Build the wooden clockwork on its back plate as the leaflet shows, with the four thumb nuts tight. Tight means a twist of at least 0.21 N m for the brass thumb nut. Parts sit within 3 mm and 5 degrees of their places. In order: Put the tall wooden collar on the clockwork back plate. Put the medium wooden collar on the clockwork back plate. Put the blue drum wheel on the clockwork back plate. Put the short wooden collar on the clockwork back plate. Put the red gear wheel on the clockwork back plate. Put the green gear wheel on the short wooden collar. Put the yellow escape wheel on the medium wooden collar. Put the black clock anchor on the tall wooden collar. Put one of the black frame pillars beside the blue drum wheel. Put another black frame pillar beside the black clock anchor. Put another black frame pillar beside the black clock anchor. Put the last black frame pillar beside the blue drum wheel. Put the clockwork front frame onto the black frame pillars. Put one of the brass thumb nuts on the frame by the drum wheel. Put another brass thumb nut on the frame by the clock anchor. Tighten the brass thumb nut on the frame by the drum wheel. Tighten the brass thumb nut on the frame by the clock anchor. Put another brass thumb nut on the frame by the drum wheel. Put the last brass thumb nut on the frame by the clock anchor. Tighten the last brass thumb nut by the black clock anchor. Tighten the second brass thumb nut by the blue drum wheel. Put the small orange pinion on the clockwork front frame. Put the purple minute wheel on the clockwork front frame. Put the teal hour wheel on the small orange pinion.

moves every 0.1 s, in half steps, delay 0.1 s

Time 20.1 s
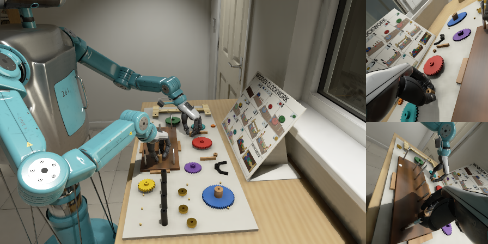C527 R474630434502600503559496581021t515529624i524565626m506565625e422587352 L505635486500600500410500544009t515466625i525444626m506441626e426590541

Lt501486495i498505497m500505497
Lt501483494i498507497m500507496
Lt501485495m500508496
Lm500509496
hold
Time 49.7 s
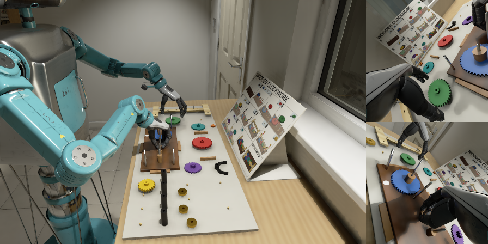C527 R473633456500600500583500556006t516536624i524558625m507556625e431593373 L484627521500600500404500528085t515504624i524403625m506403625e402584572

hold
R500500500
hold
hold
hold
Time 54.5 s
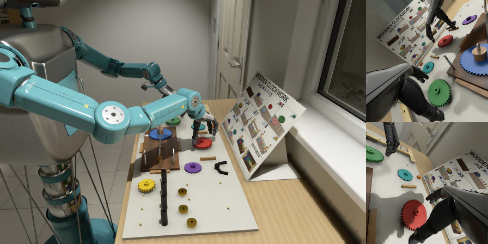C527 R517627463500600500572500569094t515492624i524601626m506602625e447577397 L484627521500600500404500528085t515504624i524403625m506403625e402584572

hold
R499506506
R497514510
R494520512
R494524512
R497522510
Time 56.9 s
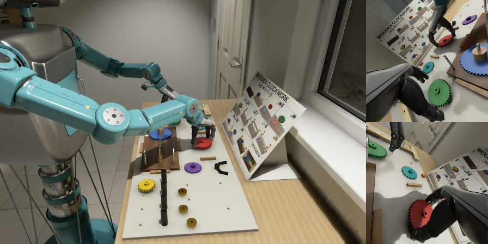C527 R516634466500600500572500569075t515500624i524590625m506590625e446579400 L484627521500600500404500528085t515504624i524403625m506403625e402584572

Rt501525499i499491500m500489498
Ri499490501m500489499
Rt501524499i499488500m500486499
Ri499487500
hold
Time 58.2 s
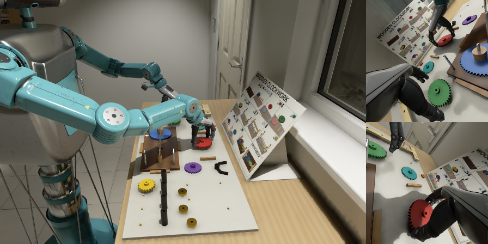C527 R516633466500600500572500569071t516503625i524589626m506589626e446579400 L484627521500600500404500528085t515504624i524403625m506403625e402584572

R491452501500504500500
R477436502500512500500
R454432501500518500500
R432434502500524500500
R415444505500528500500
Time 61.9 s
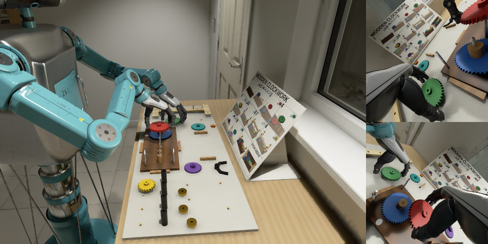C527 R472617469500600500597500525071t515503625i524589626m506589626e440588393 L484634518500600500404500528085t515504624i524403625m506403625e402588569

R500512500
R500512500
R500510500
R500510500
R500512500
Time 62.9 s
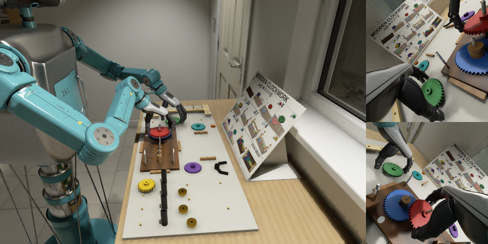C527 R472623469500600500597500525071t515503625i524589626m506589626e438591392 L484634518500600500404500528085t515504624i524403625m506403625e402588569

R500512500e500500497
R500512500e500500497
R500510500e499502498
R500510500e497502500
R500512500
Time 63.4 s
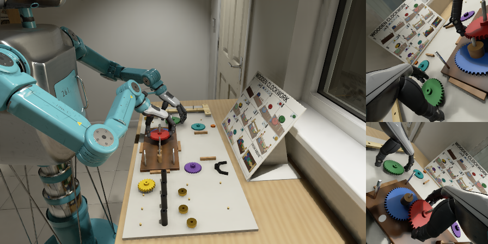C527 R472626469500600500597500525071t515503625i524589626m506589626e438591391 L484634518500600500404500528085t515504624i524403625m506403625e402588569

R499512498
R499512498
R500512500
R500512500
R498510501
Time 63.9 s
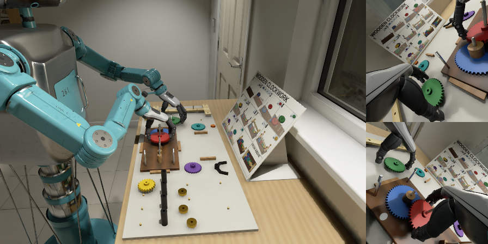C527 R472630469500600500597500525071t515503625i524589626m506589626e436592391 L484634518500600500404500528085t515504624i524403625m506403625e402588569

R500510500
R500510500
hold
R500502500
hold
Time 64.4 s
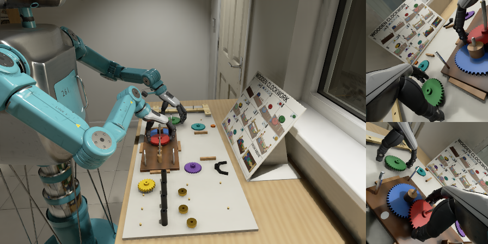C527 R472631469500600500597500525071t515503625i524589626m506589626e436593391 L484634518500600500404500528085t515504624i524403625m506403625e402588569

hold
Rt501512500i499494500m500493499 Lt500495500i499505500m500505500
Rt500499500i500499500m500499500
Ri500501500m500501500 Lt500495500i500505500m500505500
Rt500499500i500502500m500502500 Lt500495500i500505500m500505500
Rt500499500i500502500m500502500 Lt500495500i500505500m500505500
Rt500498500i500503500m500503500 Lt500495500i500505500m500505500
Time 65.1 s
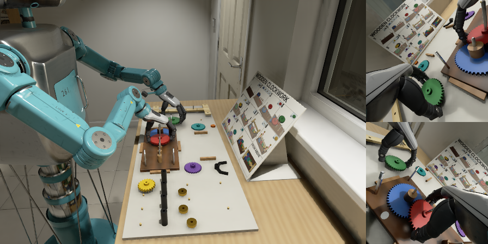C527 R472632469500600500597500525077t515500624i524592625m506592626e436593391 L484634518500600500404500528069t516496624i524412625m506411625e402588569

Rt500494500i500506500m500507500 Lt500495500i500505500m500505500
R500500500t500496500m500506500 Lt499500500i500501500m500505500
Ri500504500 Lt500495500i500502500m500502500
Lt500486500i500506500m500505499
Lt501476499i499510500m500508499
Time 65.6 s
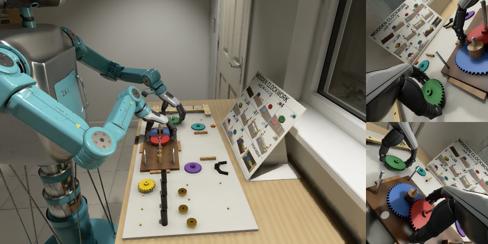C527 R472632469500600500597500525088t515496624i524598625m506598626e436593391 L484634518500600500404500528065t515494624i524414625m506414625e402588569

Lt501476498i499512500m500510499
Lt501476497i499513499m500512498
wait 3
R500494500
R500484500
R499470498
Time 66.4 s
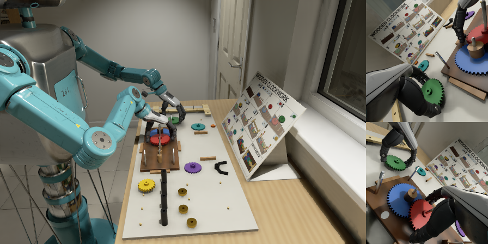C527 R472631469500600500597500524088t515496624i524598626m506598626e436593391 L484634518500600500404500528063t515493624i524414625m506414625e402588569

R500452493500498500500
R500440476500492500500 L500496500
R498438450500480500500e517470441 L500488500t503476498
R496446426500474500500e509466413 L500478500
R496462412500472500500 L499466498
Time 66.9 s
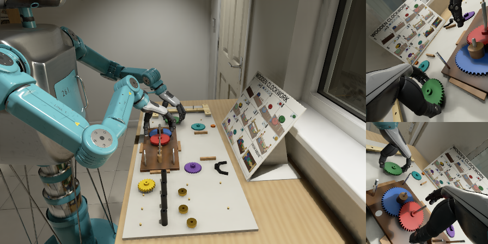C527 R472617462501600500594499534088t515496624i524598626m506598626e439587379 L484632518500600500404500528063t516493624i524414625m506414625e403587570

R497476406498474501500 L500450493
R494488403500476503500 L498434484
R496496402501476502500 L494424465
R496502402500478500500 L490424441
R496506402498478501500 L487434421
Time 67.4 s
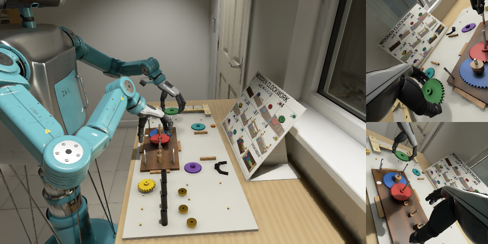C527 R470612438500600500584499554088t515496624i524598626m506598626e431580356 L483618514500600500404500528063t516493625i524414625m506415625e407584570

R494510403498478501500 L485450407
R496514402501476502500 L485464400
R496518402501474502500 L484476396t500476497
R497520414500474500500 L484486396
R497520434500476500500 L484496396
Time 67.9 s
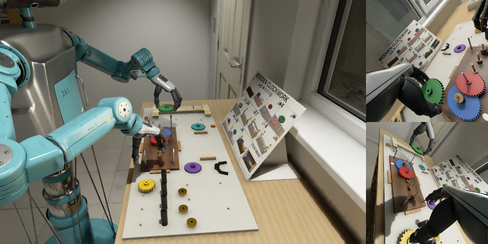C527 R469616409500600500569500573088t515496624i524598626m506598626e410565331 L478605486500600500404500528063t516493624i524414625m506415625e423587550

R499518454500482500500 L484504396e539508418
R499518471498488501500 L483514394e532508418
R500514483498494501500 L486524409
L489536434
L492540461
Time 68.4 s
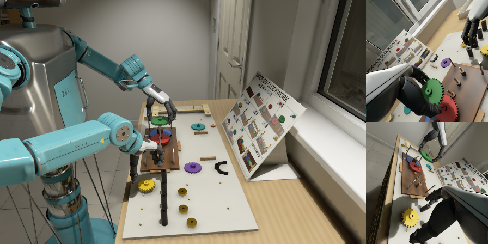C527 R468620400500600500559500581088t515496624i524598626m506598626e407562328 L474609460500600500404500528063t516493624i524414625m506415625e430590530

L497534485
L499522498
hold
hold
L500500500
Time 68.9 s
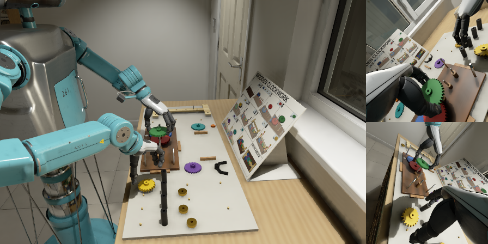C527 R468620400500600500559500581088t515496624i524598626m506598626e407562328 L473615457500600500404500528063t516493624i524414625m506415625e428592529

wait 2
R498502501t500505500i500495500m500495500 L500502500
R497506502i500489500m500490500 L502502499
R496510505t500505500m500495500 L502504499
R495510506t500505500i500496500m500495500 L502508499
R495508506t500505500i500499500m500497500 L500510500
R496508505t500505501i500498500 L501508502
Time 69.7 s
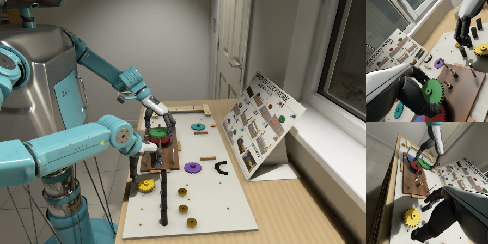C527 R467622401500600500559500581073t515502624i524588626m506591626e407563328 L473616457500600500404500528063t516493624i524414625m506415625e428593529

R496510505t500502500i500499500 L501506502
R497512502t500506500i500498500m500497499 L500506500
R497512502t500512499i499495500m500494499 L500508500
R498510501t500499500i500501500m500501500 L500510500
R500510503 L500510500
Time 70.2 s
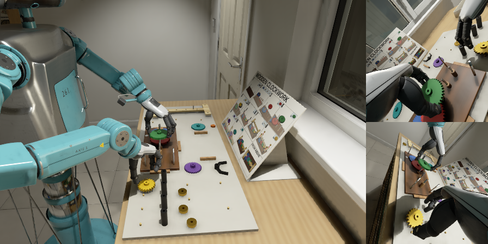C527 R467624402500600500559500581060t515511625i524585626m506585625e407564329 L473618457500600500404500528063t516493624i524414625m506415625e427594530

R500512500 L500510500
R500512500m500501500 L500512500
R500512500 L500512500
R500512500 L500512500
R500512500e503496500 L500512500
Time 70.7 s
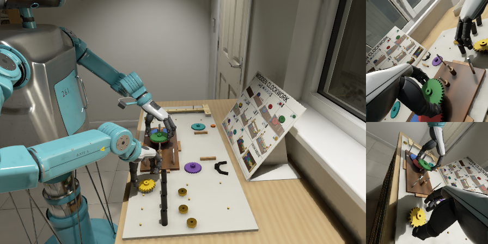C527 R466628402500600500559500581067t515506625i524588626m506588625e407566329 L473622457500600500404500528063t516493624i524414625m506415625e425595530

R500510500 L500512500
R500510500 L500510500
R500512500 L500512500
R500512500 L500512500
R500512500 L500512500
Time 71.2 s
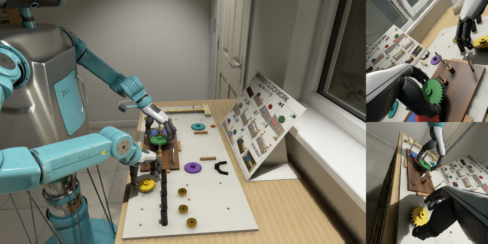C527 R466630402500600500559500581067t515506625i524588626m506588625e407566330 L473625457500600500404500528063t516493624i524414625m506415625e424595530

R500512500 L500510500
R500510500 L500510500
R500510500 L500512500
R500508500 L500510500
R500504500 L500508500
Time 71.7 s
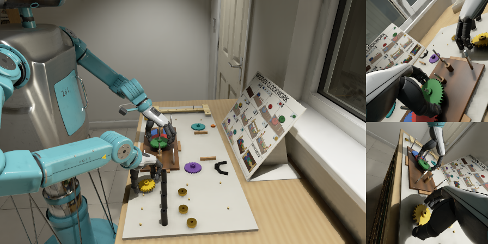C527 R466634402500600500559500581067t515506625i524588626m506588625e407567330 L473628457500600500404500528063t515493624i524414625m506415625e423597530

L500506500
hold
Lt502476498i498512500m500510499
hold
hold
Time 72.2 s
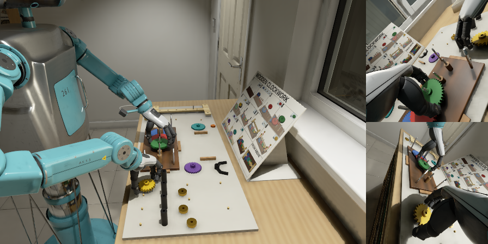C527 R466634402500600500559500581067t515506625i524588626m506588625e407567330 L473629457500600500404500528063t516493624i524414625m506414625e423597530

Rt500504500i500496500m500495500 Lt501488500i499506500m500506500
Lt499500500i501500500m500501500
Ri500496500m500495500 Lt500501500i501499500m500499500
Rt500503500i500495500m500495500 Lt500501500i500498500m500498500
Rt500503500m500495500 Lt500501500i500498500m500498500
Rt500503500i500495500m500495500 Lt500502500i500497500m500497500
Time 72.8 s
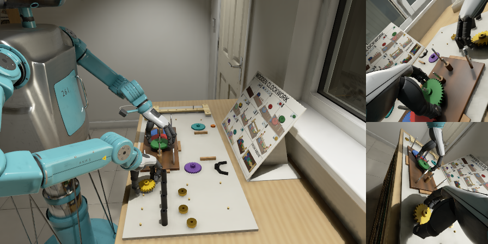C527 R466634402500600500559500581056t516511625i524582626m506581625e407567330 L473629457500600500404500528068t515495624i524412625m506412625e423597530

Rt500504500i500495500m500495500 Lt500506500i500494500m500493500
Ri500495500m500495500 Lm500494500
Rt500504500i500495500m500495500
Rt500499500i500498500m501500500 Lt500501500
Rt500508499i499496499m500497499
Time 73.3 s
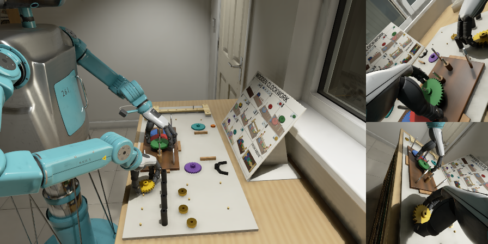C527 R466634402500600500559500581047t516513625i524575626m506575626e407567330 L473629457500600500404500528080t515501624i524406625m506406625e423597530

Rt501518498i499493499m500493498
Rt501524495i499490498m499489497
hold
Rt501523495i499487497m500487496
hold
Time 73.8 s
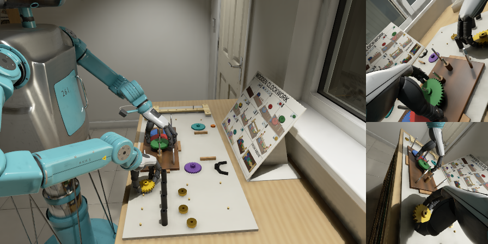C527 R466634402500600500559500581044t515516624i524575625m506575625e407567330 L473629457500600500404500528080t515501624i524406625m506406625e423597530

hold
hold
L500494500
L500484500
L499470508
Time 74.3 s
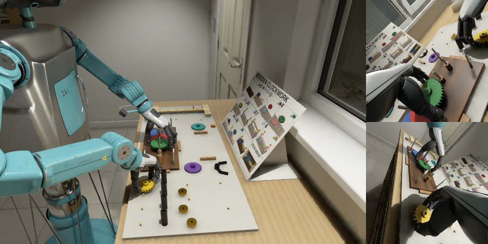C527 R466634402500600500559500581044t515515624i525574625m506574625e407567330 L473629457500600500404500528080t515501624i524406625m506406625e423597530

L500456520500502500500
L498450541e510478537
L495450568500504500500
R500498500t503524495i498488498m500488497 L493454586500506500500
R500490500 L492460595
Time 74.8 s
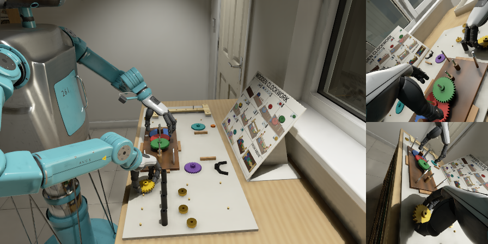C527 R466634402500600500559500581044t515515624i525574625m506574625e407567330 L473617466500600500405500530080t515501624i524406625m506406625e424593538

R500478500 L492466595501504502500
R500466500 L493470596501506502500
R501454504500504500500 L492476589
R501444512500512500500 L493484576500504500500
R505444524500520500500 L495494558
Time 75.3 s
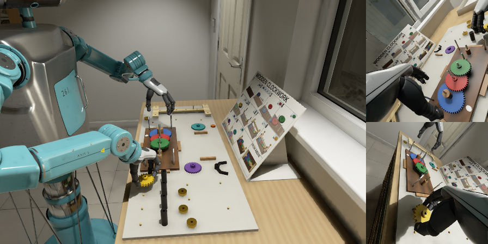C527 R466627403500600500560500580044t516515624i524575625m507574625e407564329 L471608491500600500406500534080t515501624i524406625m506406625e416586560

R504456534500530500500 L498504538501502502500
R507468544500536500500 L500508520501502502500
R508474553500538500500
R510478559500538500500
R511482563500538500500 L500500500
